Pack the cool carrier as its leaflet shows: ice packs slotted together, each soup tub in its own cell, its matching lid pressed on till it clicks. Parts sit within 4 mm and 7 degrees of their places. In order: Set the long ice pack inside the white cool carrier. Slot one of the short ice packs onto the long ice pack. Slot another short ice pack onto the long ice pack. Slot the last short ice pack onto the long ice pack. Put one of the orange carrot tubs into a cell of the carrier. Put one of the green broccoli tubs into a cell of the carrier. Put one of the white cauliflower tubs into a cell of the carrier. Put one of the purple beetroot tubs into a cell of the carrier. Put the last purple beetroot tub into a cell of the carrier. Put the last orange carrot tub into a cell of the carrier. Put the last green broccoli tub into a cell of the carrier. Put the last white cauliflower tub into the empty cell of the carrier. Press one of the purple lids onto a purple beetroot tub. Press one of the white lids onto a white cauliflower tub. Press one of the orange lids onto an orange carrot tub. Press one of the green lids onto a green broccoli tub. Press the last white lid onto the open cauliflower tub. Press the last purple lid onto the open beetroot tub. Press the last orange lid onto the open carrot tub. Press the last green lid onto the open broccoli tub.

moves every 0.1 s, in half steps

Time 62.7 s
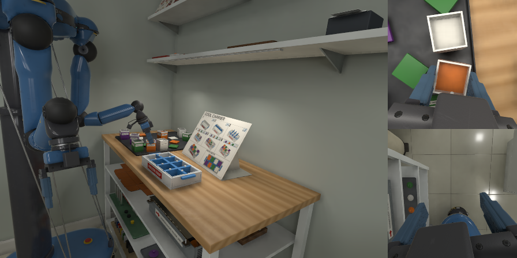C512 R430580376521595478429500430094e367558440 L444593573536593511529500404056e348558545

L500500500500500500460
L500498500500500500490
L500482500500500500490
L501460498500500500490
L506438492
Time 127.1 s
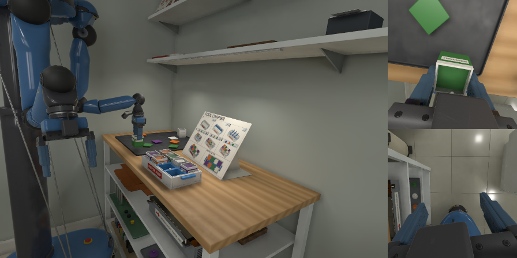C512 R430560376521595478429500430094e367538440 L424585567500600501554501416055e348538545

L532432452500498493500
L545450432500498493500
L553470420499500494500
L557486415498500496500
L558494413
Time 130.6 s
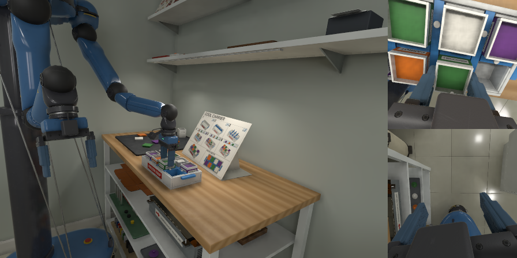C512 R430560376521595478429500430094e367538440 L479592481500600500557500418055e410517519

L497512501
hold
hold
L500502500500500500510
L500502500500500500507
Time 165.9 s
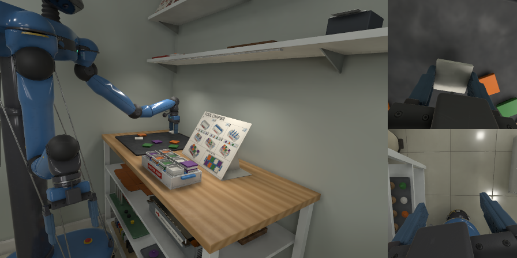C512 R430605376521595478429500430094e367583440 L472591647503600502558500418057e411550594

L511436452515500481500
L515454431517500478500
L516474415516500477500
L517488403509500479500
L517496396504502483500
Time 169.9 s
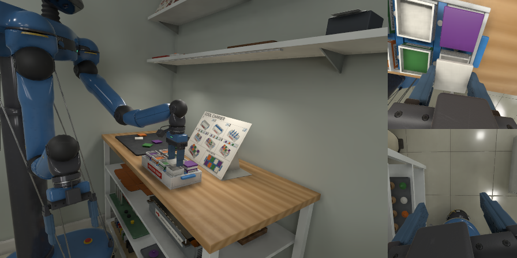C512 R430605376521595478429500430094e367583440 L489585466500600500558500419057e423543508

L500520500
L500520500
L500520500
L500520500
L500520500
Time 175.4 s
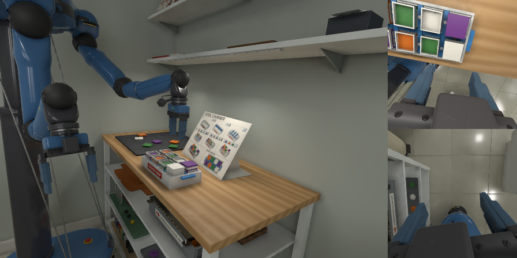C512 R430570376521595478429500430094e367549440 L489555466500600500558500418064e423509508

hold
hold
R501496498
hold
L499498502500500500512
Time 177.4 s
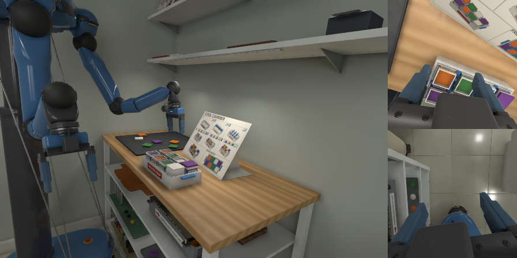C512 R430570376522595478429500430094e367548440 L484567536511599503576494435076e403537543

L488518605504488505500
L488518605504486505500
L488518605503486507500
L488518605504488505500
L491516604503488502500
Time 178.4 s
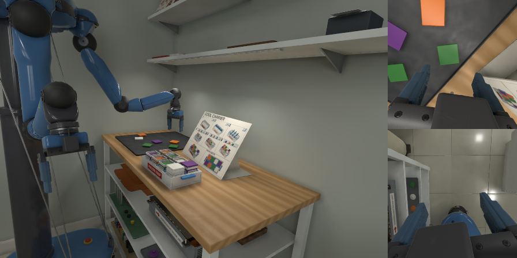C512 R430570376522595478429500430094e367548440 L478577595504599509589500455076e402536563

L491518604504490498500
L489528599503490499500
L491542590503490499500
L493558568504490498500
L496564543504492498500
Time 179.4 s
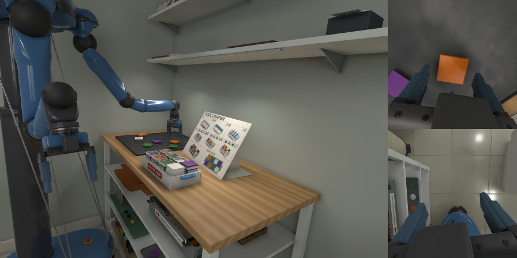C512 R430570376521595478429500430094e367548440 L476597623504599513594500467076e405531575

hold
L501518498501498498500
L501536498
L501540498
L500532500
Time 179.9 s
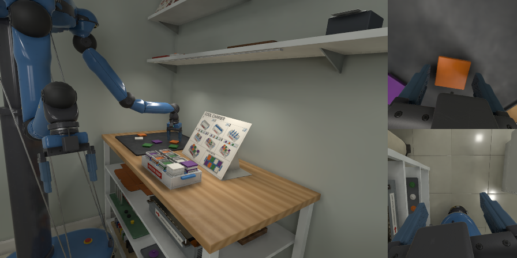C512 R430570376521595478429500430094e367548440 L476602623505599514595500467076e405530575

L498520499
hold
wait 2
L500500500500500500460
L500500500500500500460
L500498500500500500460
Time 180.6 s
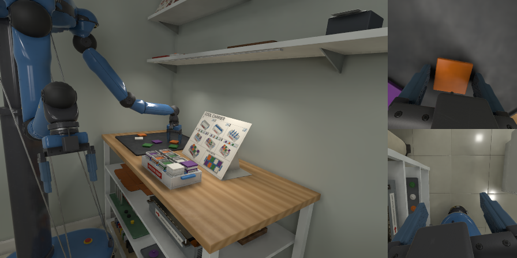C512 R430570376521595478429500430094e367548440 L476606623505599514595500468076e406530575

hold
L500500500
L500500500500500500460
L500500500500500500490
L500500500500500500490
L500496500500500500490
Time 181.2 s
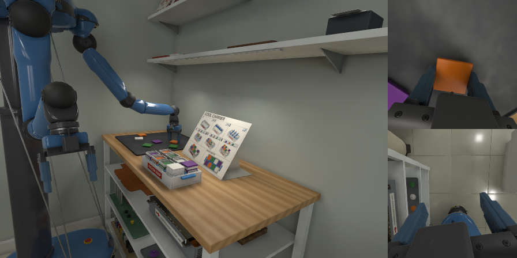C512 R430570376521595478429500430094e367548440 L476606623505599514595500468057e406530575

L500482500
L500464500500502500500
L499442494500506500500
L499428487500510500500
L499426461499512502500
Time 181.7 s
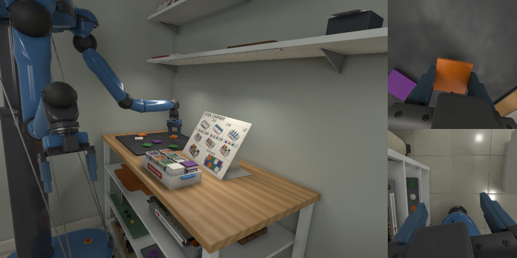C512 R430570376521595478429500430094e367548440 L476594622506599514593499463057e403532573

L498436434499514502500
L499456415500516500500
L498474402500516500500
L497488397499516502500
L497496397499518502500
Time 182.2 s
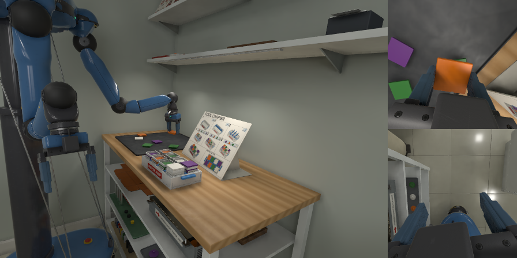C512 R430570376521595478429500430094e367548440 L475583598508599513587500450057e397538563

L497500397499518502500
L497500397500518500500
L498500398498518499500
L498500398497518501500
L498500398499518502500
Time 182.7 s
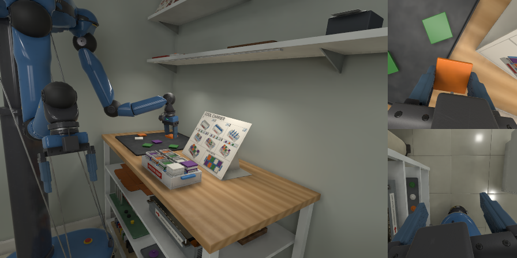C512 R430570376521595478429500430094e367548440 L474583570509599511577500436057e392542552

L497500397500516500500
L496498398500516500500
L496498398500516500500
L498498398498516499500
L499500401497516501500
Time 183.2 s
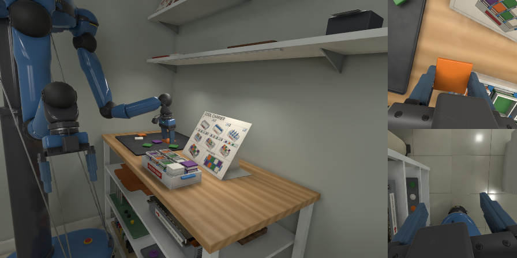C512 R430570376521595478429500430094e367548440 L473583542511599510566500425057e389543544

L498500410497514501500
L497498421500512500500
L498498441500508500500
L499500458498504499500
L500500478498504499500
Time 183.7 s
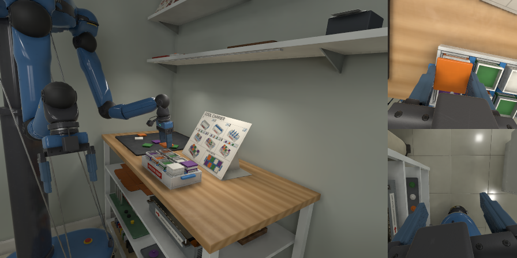C512 R430570376521595478429500430094e367548440 L473583522512599509559500419057e391542539

hold
hold
hold
hold
L499508502
L499518502
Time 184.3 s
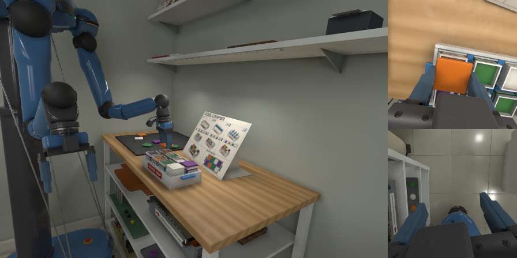C512 R430570376521595478429500430094e367548440 L473583522512599508558500418057e390542538

L499524502
L499524502
L499522502
L498522499
L498522499
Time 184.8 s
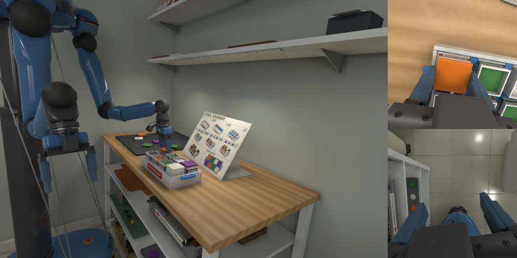C512 R430570376521595478429500430094e367548440 L473590522512599508558500418057e389543539

L500520500
L499524502
L499526502
hold
hold
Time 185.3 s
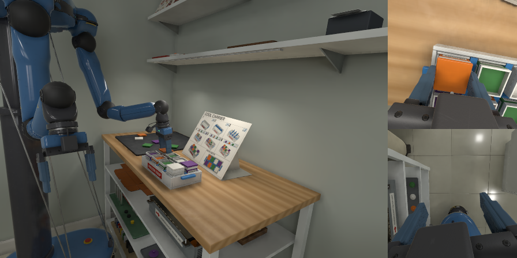C512 R429569376522595478429500430094e367548440 L473590522513599509558500418057e390542539

L499514502
L499504502
L499500502
L500498500
hold
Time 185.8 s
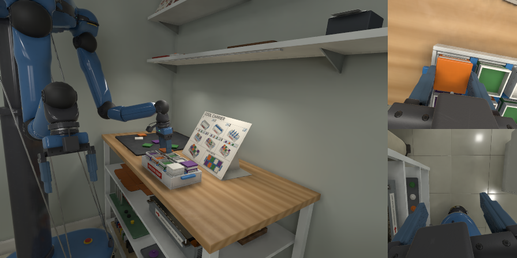C512 R430570376521595478429500430094e367549440 L473590522512599508558500418057e389543539

hold
L498498499500500500510
L500498500500500500507
L500498500
hold
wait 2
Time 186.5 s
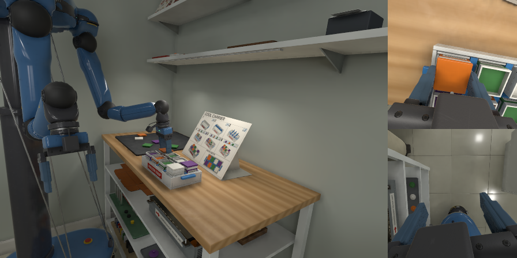C512 R430570376521595478429500430094e367548440 L473590522512599508558500418057e389543539

hold
hold
L500490500
L500472500
L499454512499494502500
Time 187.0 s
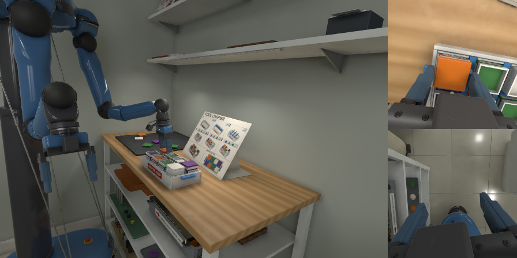C512 R430570376521595478429500430094e367548440 L473587522512599508558500418064e390543539

L499444533499486502500
L503452560498482503500
L506476585497478505500
L506494600498476503500
L505502604498474503500
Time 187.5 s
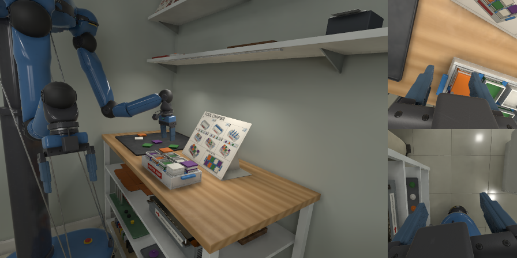C512 R430570376522595478429500430094e367548440 L474577540508599508571500430064e393542544

L503504603497472505500
L503504603498472503500
L505502604498472503500
L506502603496472502500
L506504603496474502500
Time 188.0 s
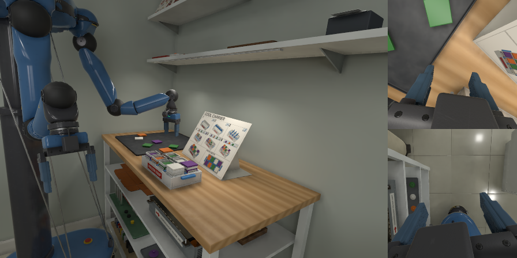C512 R430570376522595478429500430094e367548440 L475578569503600505587500451064e397540554

L505506604496474502500
L504516599497474501500
L505532590497474501500
L503552567497476501500
L502568533497480501500
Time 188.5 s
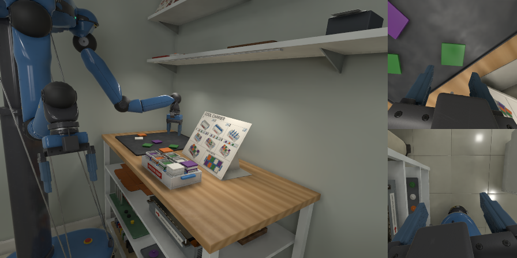C512 R430570376522595478429500430094e367548440 L477586594500600501597500474064e402536564

L502568508497484501500
L498552499500490500500
L499532497501494498500
L499514497
hold
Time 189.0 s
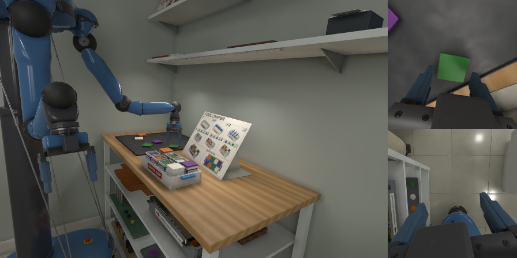C512 R430570376521595478429500430094e367548440 L477598595500600500599500483064e403535565

hold
hold
L500516500500500500512
L501534498
L501538498
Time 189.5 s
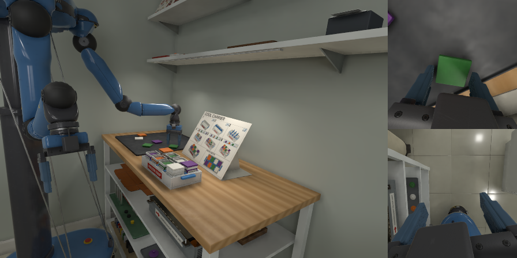C512 R430570376521595478429500430094e367548440 L477603595500600500599500483064e403535565

L502532501500502500500
L500518500
L500504500
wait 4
L500500500500500500460
L500500500500500500460
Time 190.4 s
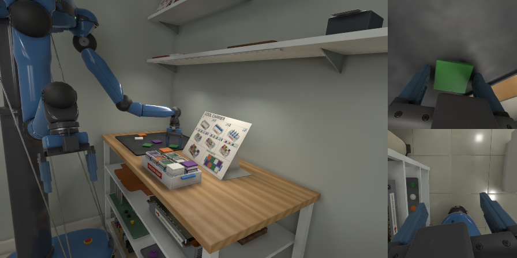C512 R430570376521595478429500430094e367548440 L477606595500600500598500482076e404535565

L500500500500500500460
hold
L500498500500500500460
L500498500500500500490
L500490500500500500490
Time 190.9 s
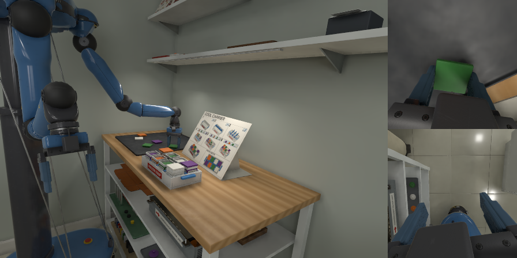C512 R430570376521595478429500430094e367548440 L477606595500600500598500482057e404534566

L500472500500500500490
L498452499500504500500
L498434496500512500500
L502424479499516502500
L504426455499520502500
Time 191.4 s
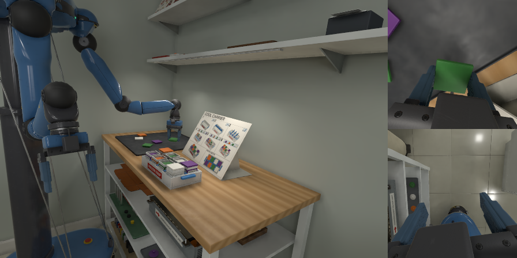C512 R430570376521595478429500430094e367548440 L477592593500600500597500475057e402536564

L504440428500522500500
L505462410500522500500
L509480400499524502500
L508494397499524502500
L508498397500524500500
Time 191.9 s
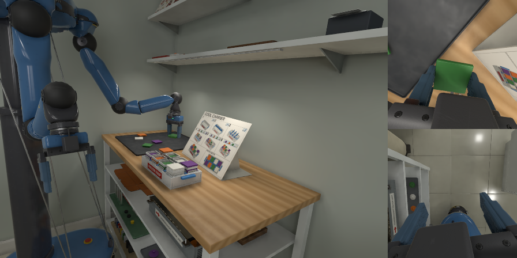C512 R430570376521595478429500430094e367548440 L479582569500600500589500455057e401538555

L507500399500524500500
L507502399498524499500
L507502399498524499500
L507500399499524502500
L507500399499524502500
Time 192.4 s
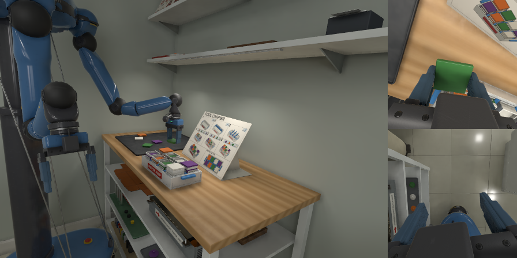C512 R430570376521595478429500430094e367548440 L481583541500600501576501435057e402537545

L507500399498524499500
L507500399498522499500
L508500405500520500500
L508500416500518500500
L505500431498514499500
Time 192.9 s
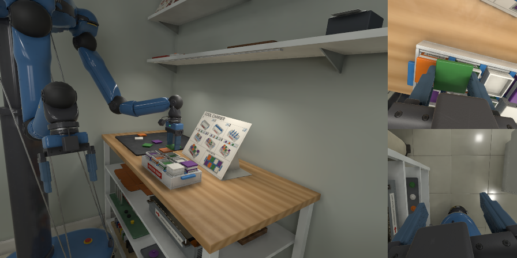C512 R430570376521595478429500430094e367548440 L483583514500600501561501421057e406534535

L503500449498508499500
L501500469500504500500
L501498488500502500500
hold
hold
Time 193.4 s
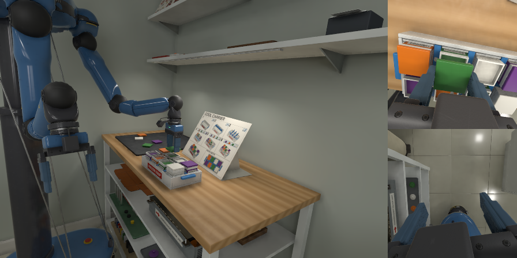C512 R430570376521595478429500430094e367548440 L483583506500600500558500418057e407533531

hold
hold
L500510500
L499520502500502500500
L497524501
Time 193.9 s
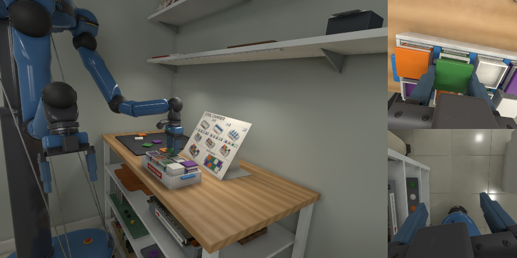C512 R430570376521595478429500430094e367548440 L483586507500600500557500418057e407533532

L497522501498502499500
L500522500
L500522500
L500520500
L500522500
